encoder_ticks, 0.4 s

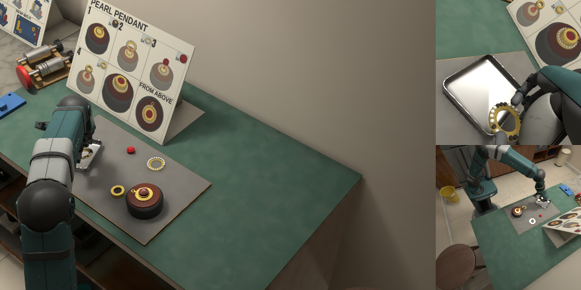R joints -43 27 81 45 12, 493 434 65, -21 -2 -98, 82 54 -19, 28, tips 16 18 107, 16 77 108, 6 44 66. Torso joints 474. Camera -124 -513 1164, 56 44 -70, 63 -78 1
1558,2352,2975,2561,2184,28,16,18,107,16,77,108,6,44,66,474

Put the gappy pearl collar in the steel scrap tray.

1504,2488,2786,2647,2188,13,16,32,103,18,62,103,6,45,65,474
